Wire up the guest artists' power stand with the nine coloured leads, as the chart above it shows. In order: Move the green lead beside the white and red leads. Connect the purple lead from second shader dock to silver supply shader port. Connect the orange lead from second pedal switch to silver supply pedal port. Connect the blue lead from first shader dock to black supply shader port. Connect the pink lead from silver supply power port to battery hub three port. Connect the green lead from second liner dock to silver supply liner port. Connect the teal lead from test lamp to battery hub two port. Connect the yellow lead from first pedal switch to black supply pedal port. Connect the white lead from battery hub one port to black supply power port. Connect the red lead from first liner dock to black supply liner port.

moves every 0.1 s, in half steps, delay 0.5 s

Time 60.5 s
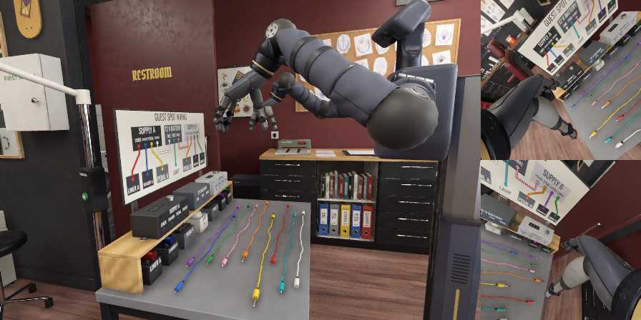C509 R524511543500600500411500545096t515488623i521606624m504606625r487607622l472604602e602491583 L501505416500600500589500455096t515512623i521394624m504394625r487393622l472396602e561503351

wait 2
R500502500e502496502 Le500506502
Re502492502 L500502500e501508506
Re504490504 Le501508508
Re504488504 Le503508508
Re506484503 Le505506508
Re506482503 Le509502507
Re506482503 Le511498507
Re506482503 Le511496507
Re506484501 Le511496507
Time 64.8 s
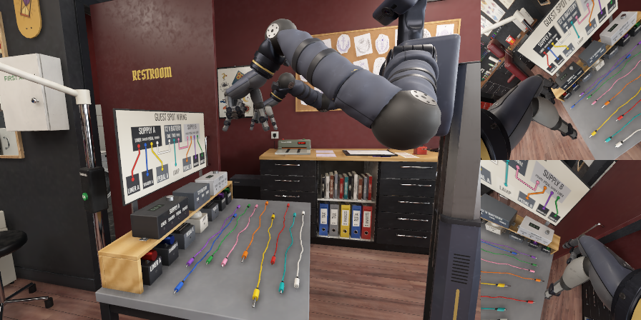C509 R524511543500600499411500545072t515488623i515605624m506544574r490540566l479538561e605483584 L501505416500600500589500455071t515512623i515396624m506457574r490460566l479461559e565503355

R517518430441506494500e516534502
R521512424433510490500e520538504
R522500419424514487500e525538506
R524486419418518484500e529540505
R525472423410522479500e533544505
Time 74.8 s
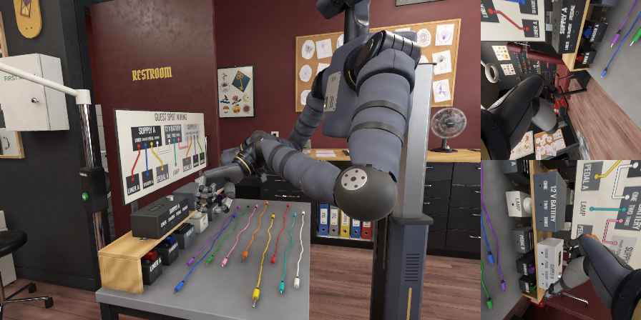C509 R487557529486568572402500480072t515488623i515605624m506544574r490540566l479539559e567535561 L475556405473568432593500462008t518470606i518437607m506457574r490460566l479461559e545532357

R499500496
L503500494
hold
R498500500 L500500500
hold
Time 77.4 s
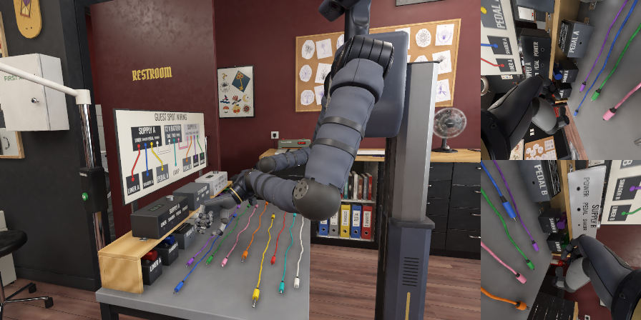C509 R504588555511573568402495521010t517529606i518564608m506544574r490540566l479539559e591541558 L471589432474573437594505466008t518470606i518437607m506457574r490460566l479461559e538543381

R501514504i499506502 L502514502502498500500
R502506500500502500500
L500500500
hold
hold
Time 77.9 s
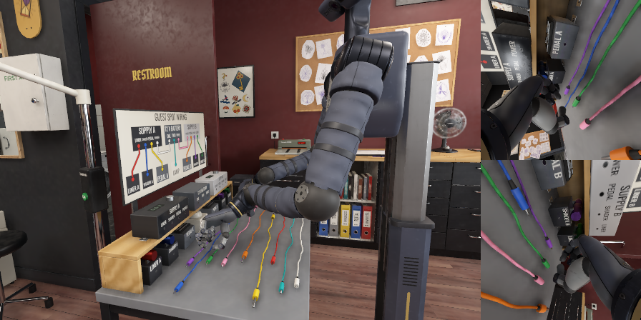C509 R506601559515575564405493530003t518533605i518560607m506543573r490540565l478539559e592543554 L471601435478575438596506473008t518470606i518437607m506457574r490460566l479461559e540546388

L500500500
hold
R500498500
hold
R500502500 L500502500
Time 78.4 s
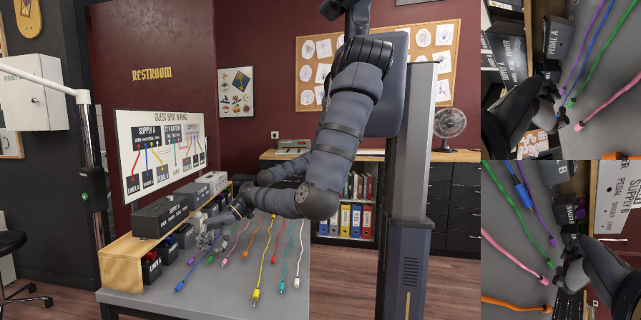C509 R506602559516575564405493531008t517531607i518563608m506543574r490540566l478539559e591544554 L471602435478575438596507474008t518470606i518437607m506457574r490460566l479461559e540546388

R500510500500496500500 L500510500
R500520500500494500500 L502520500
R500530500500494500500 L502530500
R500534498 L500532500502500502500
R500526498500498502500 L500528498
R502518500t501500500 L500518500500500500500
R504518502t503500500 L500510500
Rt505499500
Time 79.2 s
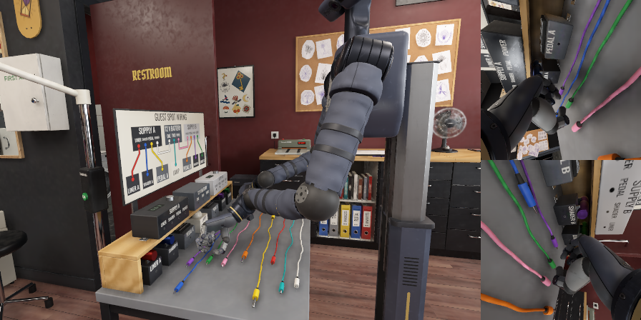C509 R505605559514575565404493529008t517531607i518563608m506543574r490540566l478539559e592544554 L471605435478575438596507474008t518470606i518437607m506457574r490460566l479461559e541547389

Rt507499501
Lt503501502
Rt509498501 Li500500501
R505512507
R505510505t510498501
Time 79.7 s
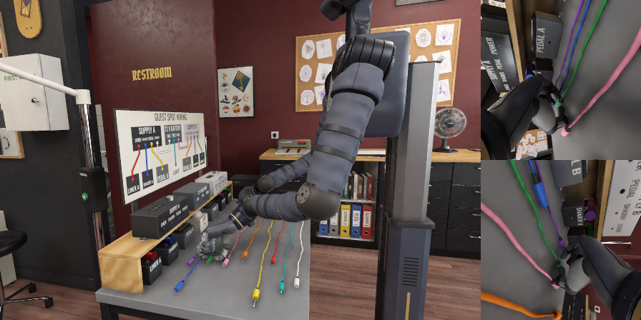C509 R505608558513575565404493527007t513532606i518563608m506543574r490540566l478539559e591544552 L471609435478575438596507474007t516469605i518437607m506457574r490460566l479461559e541547391

R503510504t510498501 Lt504501502
R504510502t506503501i500496500 Lt503497502i500504501
Rt503504501i501495500 Lt502496501i501505500
Rt502504500i501495500 Li501506500
Rt502503500i501496500
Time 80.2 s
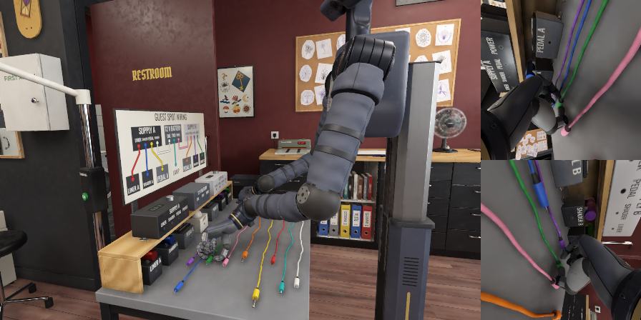C509 R505608558513575564404493527007t515532606i518563608m506543574r490540566l478539559e591544553 L471609435478575438596507474007t516469606i518437608m506457574r490460566l479461559e541547391

Lt501498500
Rt502499499i500497498 Lt502499499i501504498
Rt503506496i501490494m500500497r500500498l501500498 Lt502490494i502512493m500500498r500500497l500500498
Rt504512492i503485490r500500497 Lt503482489i504519487m500500497
Ri503486491m500500497r500500497l501500497 Lm500500497r500500497l501500497
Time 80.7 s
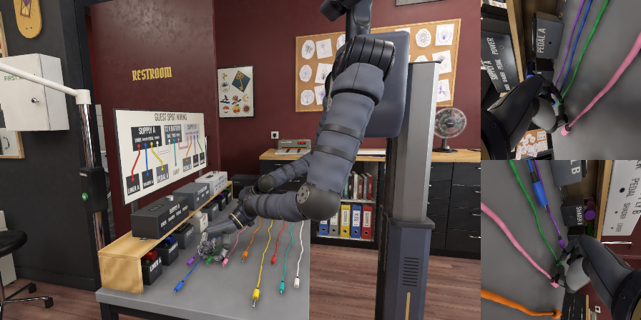C509 R505608558513576564404493528000t515536606i519558608m506543574r490540566l478539559e591544553 L471609435477575438596508474002t516466606i518440608m506457574r490460566l479461559e541547390

Rt504513493i503486492m500500497r500500497 Li504519488m500500497r500500497
Rt504512494i503487493m500500497r500500497l501500498 Li504519489m500500497r500500497l501499498
Rt503511494m500500497r500500497l500500498 Lt503483490m500500497r500500497l500500498
Rt503510495i502489494m500500497r500500497l500500498 Lt503484491i503518490m500500497r500500497l500500498
Rt503509495m500500497l500500498 Lt503485491i503517490m500500497l500500498
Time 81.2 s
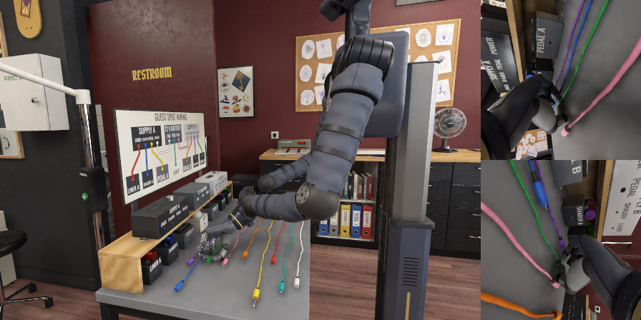C509 R505608559513575565404493527000t515536605i518557608m506543572r490540564l479539557e591544553 L471609435477575438596508474000t516464605i518442607m506457572r490460564l479461558e541547390

Rt503508496i502490495m500500497r500501497l500501498 Lt503486492i503516491m500500497r500499497l500499498
Rt503507497i502491495m500500497l500501498 Li502515492m500500497l500499498
R504500500m500501498 L506502501t502487493i502514492m500499498
R506492499t503506497r499501499l500501499e503494510 L508494501t502488493r499499499l500499499e497498494
R517474496i501492496m500501499 L516476498t502488494i502513493m500499499
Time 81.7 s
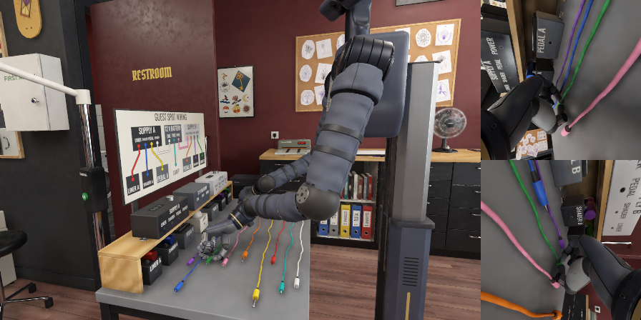C509 R505608559512575565404492527000t515536606i518557608m506544567r490540559l479540554e591544553 L471609435477575438596508474000t517464606i519442608m506457567r490460559l479461554e541547390

R527456491t502505497i501495497r500501499l500501499 L527456495t502492496i502510495m500499499r500499499l500499499
R550444488t501503498i501497498r500502499 L550442488t501496498i499506497r500499499
R568438486m500500501r500501500l501500500 L566434484r500498499
R583448484t500504498 L579444480t501495497
R591464481t500505498i500496498l500500501 L587460479t501493497e536496456
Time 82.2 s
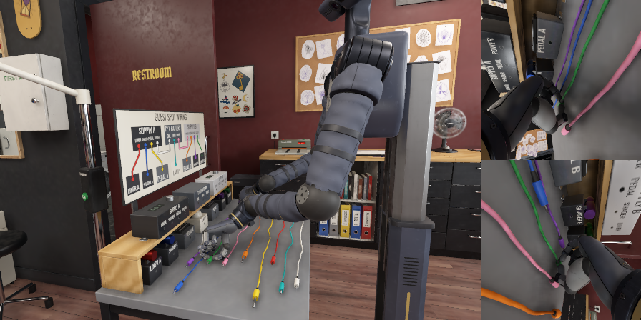C509 R507606558513575565404493527000t517535606i519556608m506545563r490542557l478541551e593543555 L472607435478575438596507474001t517465606i520443608m506455563r490459557l478459551e541547389

R595482480t500506497i501495497 L594478477i501507496
R600494476500500498500m500500499e562474518 L599492478t501492496
R602500474t500507497i501494497l500500499 L604500477
R602500476 L604502477
R599506478 L599504478500502500500
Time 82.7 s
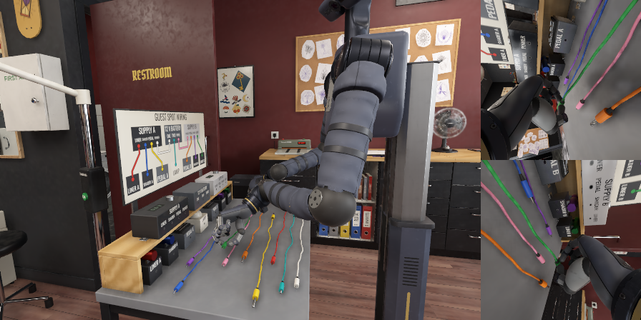C509 R525592554512575565404492527000t517535606i519556608m506545564r490543556l478542551e608539561 L490593431477576439596507474002t517466606i518443608m506455562r490457555l478458551e549546377

R595514478 L595512480e567494478
R581534480t500504498i501495498r500501499 L581534482t501493496e564498488
R564556486t500502499i501497499m500500501r499500500l501500501 L566558486t501496498i501504498e549500498
R544566489m500500502r500499502l501499502 L543566491t500496498m500500501r500500501l500500501e528502505
R525562493m500499503r500499503l501499503 L525562495m500501502e515504510
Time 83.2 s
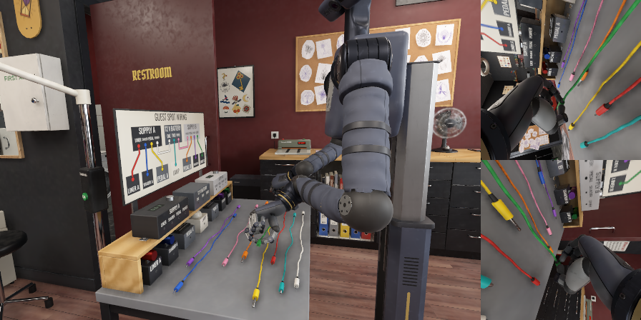C509 R549591548512575564404493527000t517535606i519556608m506545563r490543556l478542551e624532564 L515592425477576439596507474002t517466606i518443608m506455562r490457555l478458551e563545369

R510544497m500499503 L510544497t500495497i501505497e505504511
R502526498m500500503r500499502 L504526500t500496498i500504498
R500512500 L500512500r500501501
L500504500t501496499l501501501
Lt502495498i501505497
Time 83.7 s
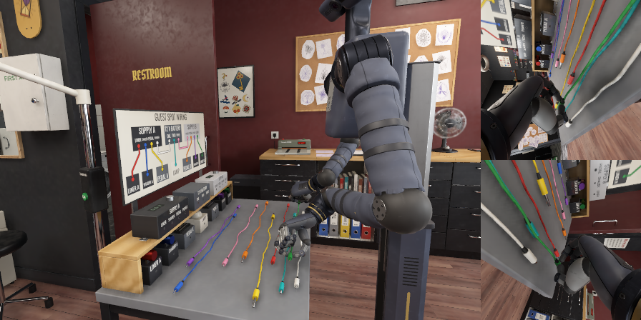C509 R567603544513575565404493527000t517535606i519556609m506545564r490542558l478541552e631531560 L532603422477575439596508473002t517466606i519443608m506455563r490457556l478458551e574545368

Ri500497498l500500501 Li501506497l501500500
Rt501504498i500496498 Lt502494497i501507496m500499499r500499499
Rm500500499r500501499l500500499 Lt502493497l500499499
Rt501506497i501495497m500500498r500501498 Lt502492496i502508495
Ri501494497m500500497r500501497l500501498 Lt502491496i502509495m500500499
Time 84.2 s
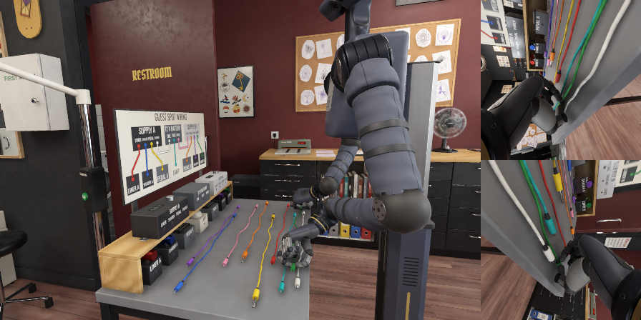C509 R567608544513575565404493527000t516535606i519556609m506544568r490541560l479541554e631532559 L533608422477576439596508473001t516466606i518443609m506456564r490458557l478459552e575545369

Rt501505498i501495498 Lr499500499
Rt501502499i501498499m500500501r500500501 Lt502493497i501507496m500501501r500501501l501501501
Rt500499500i500501500l500499501 Lt502499499i500500498m500501506r500502504l501502503
Rt500498500i499502500 Lt502503500i499495499m500503508r500502508l500501505
Rt500496500i499503500 Lt502504501i499494500m500501508r500501504l500501504
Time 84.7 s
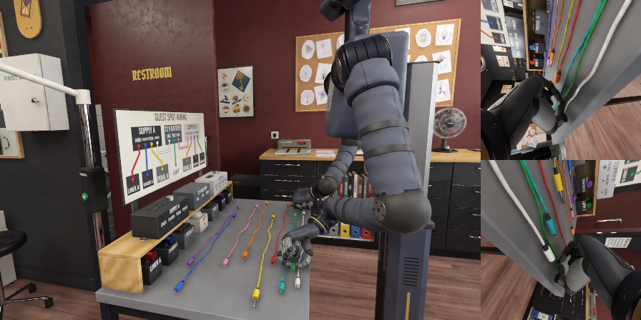C509 R567608544513575565404493527001t515535606i518556608m506544566r490542558l478541553e631532559 L533608422477576439596507473002t516465606i519443608m506455563r490457557l478458551e575545369

Rt500495500i499504500 Lt502505501i499495500m500500506r500500502
Rt501498500i500505499m500500502r500500502l501500502 Lt502504502m500500502r500500502l500500502
Rr500500503l500500503 Lm500499502l500500502
Rt502501501i500502500m500500505r500500503l500500503 Lt502503502i500501500m500499501r500500502
Rm500499505 Li500501500r500500502
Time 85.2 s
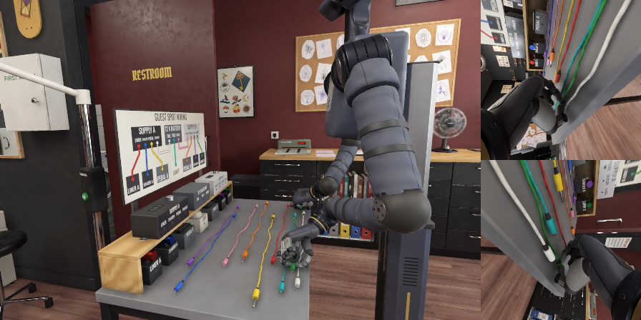C509 R567608544513575565404493527003t515533606i518558608m507544566r490542559l478540553e631532559 L533609422477576439596507473003t516466605i518440607m506458570r490459562l478460555e574545369

Rm500499505r500500502l501500502 Ll501500501
R500492500 L502494498t502504502
R500482500r500500502 L502484498l500501501
R492470501r500499501l500499501 L492470501
R479462503r500499501e490494515 L477462503t500498499
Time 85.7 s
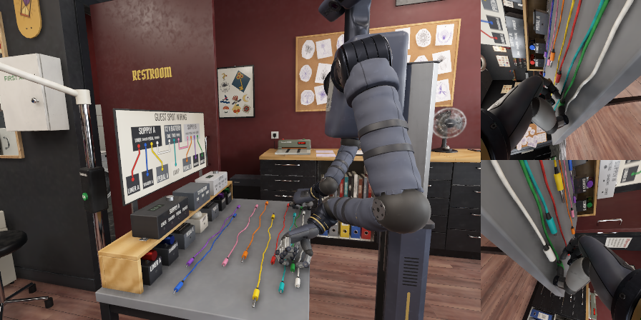C509 R567608544513575565404493527008t517530607i518563608m507544570r490542562l478540556e631532559 L533608422477576439596507473007t517468606i518437608m506457574r490459565l478460558e574545369

R448464510r500499501e474504513 L449464508t499497499
R418472514l501500501e459518503 L418472512
R397476515500502500500r500499501e448528496 L397476515
R393478515e441530491 L391478517
R393478517500502500500e435528490 L393480515
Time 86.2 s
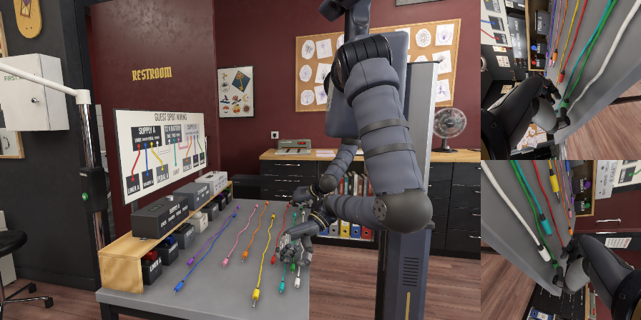C509 R566603544513575565404493527008t517531607i518563608m507543574r490541565l478539559e631531561 L531603422477576439596507473010t519472607i518437608m506456574r490459566l478461560e574545367

R393480517e431526487 L393480515500500500500
R393486517500502500500e427524485 L393484515
R391492519e424522482 L391490517
R391496519500502502500e420520480 L391496517
R391498517e418514480 L391500515
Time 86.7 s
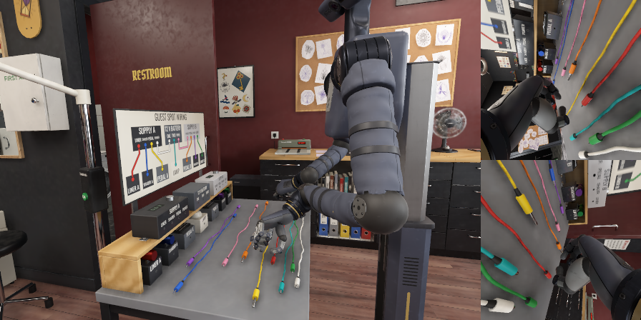C509 R543597548514575564404493528008t517531607i518563608m507543574r490540566l479539559e617537560 L508597425477575438596507473008t518469607i518437608m506456574r490459566l478461560e560546372

R395506515 L395506515
R403516516500502500500 L399512516
R426528513 L418524512
R449536508 L443536507
R473528503 L469532504500500502500
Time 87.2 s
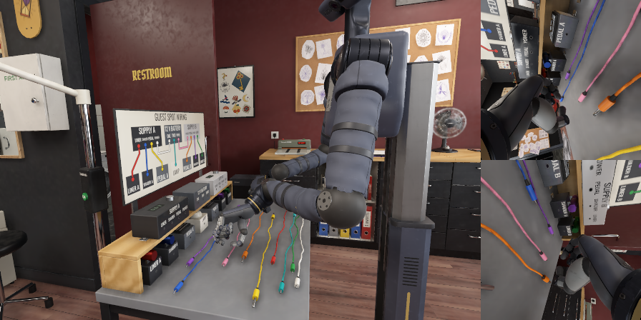C509 R514594553515575564405493530008t517531607i518563608m507543574r490540566l479539559e596543555 L480594429478575438596507473008t518469607i518437608m506456574r490459566l478461560e545546380

R490514501 L488516502
L498506502
R502502500
hold
hold
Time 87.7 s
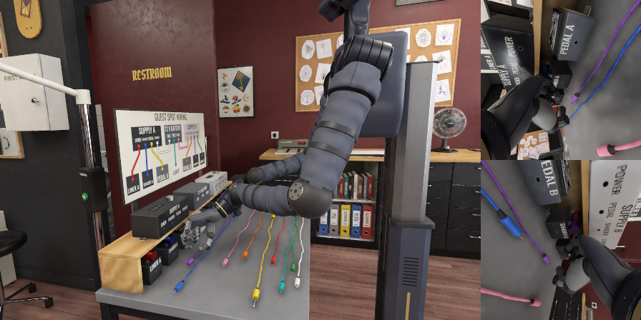C509 R494600556516575564405494532008t517531607i518563608m507543574r490540566l479539559e581544548 L458600432478575438596506474008t518469607i518437608m506456574r490459566l478461560e535545391

hold
R502510498500498500500 L500510500
R502520498500496500500 L502522500
R502530496 L502530500500502500500
R500532498500498500500 L500532500
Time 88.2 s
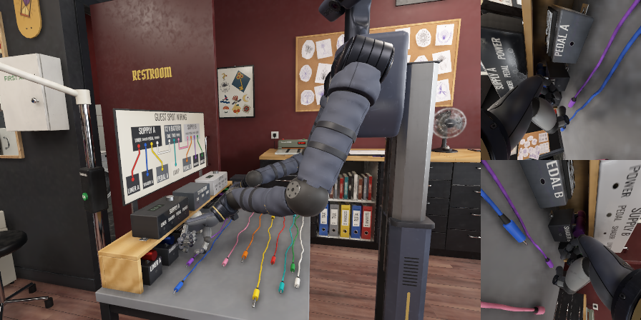C509 R493602556516575564405493531008t517531607i518563608m507543574r490540566l479539559e580545548 L457601433477575438596507474008t518469607i518437608m506456574r490459566l478461560e535545391

R500528498 L500528500
R498518498 L500518500
R500508500
Rt501500500
hold
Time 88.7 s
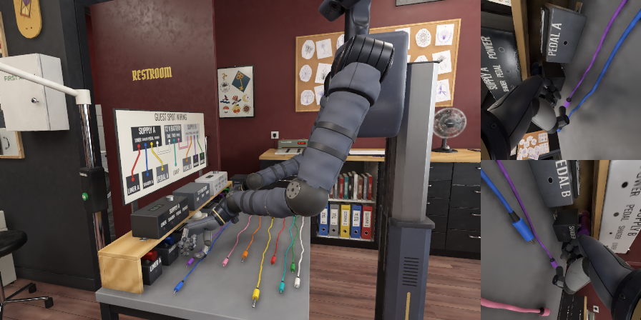C509 R493606556515575565405493530008t517531607i518563608m507543574r490540566l479539559e580545547 L457606433477575438596507473008t518469607i518437608m506456574r490459566l478461560e536545393

Rt501503500i500496500 Lt502498501i501504500
Rt501504501i500495500 L500506498t502497500i501505500
Ri500495500 Lt502497500i501505500
Rt501503501i500496500 Lt502496500i500504500
Rt501502500i500499500
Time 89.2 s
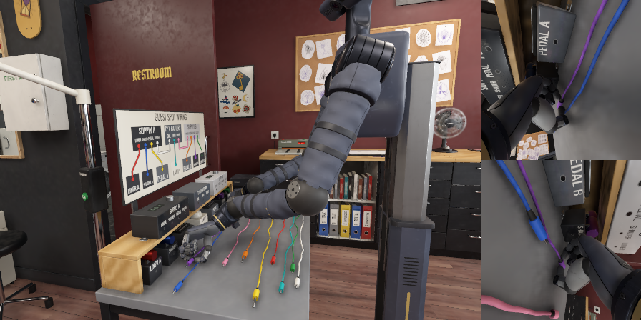C509 R493609555514575565405493529007t516531606i518563608m507543574r490540566l479539559e580545546 L457609433477575438596507473007t516469606i518437608m506456574r490459566l478461560e536545394

Rt502501498i501495497 Lt502498500i499500500
Rt503510493i503487492m500500497r500500498l500500498 Lt502493496i501507496m500500498r500500498l501500499
Rt503517489i504481487r500500497 Lt503486492i503514491m500500497r500500497l501500497
Ri502483489m500500497r500500497l500500497 Lt504482490i504518489m500500497r500500497
Rt502517491m500500497r500500497 Lt504483491i504517490m500500497r500500497l501500497
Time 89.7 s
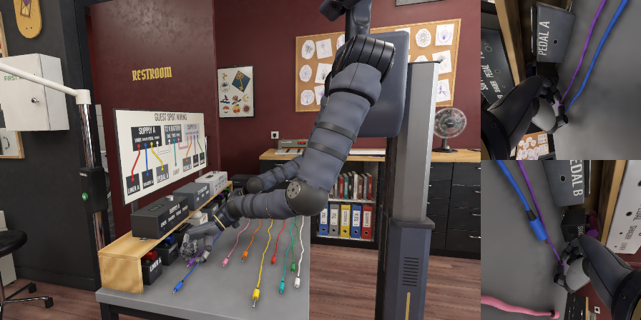C509 R493609555514575565405493529001t516535607i518559609m507543574r490540566l479539559e580545546 L457609433477575438596507473002t516467606i519442608m506456574r490459566l478461560e536545394

Rt502516491i502484490m500500497r500500497l501501498 L500506500500500498500i503516490m500500497r500500497
Rt502515492i502485491m500500497r500500497l501501498 Lt503484492i503515491m500500497r500500497l501499498
Rt502514492m500500497r500500497l500501498 Lt503486493i503514492m500500497r500500497l500500498
Rt502513493i502486492m500500497l500500498 Lt503487493i502513492m500500497l500500498
Rt502512494i502487493m500500497r500501497l500500498 L500506498t503488494i502512493m500500497r500499497l500500498
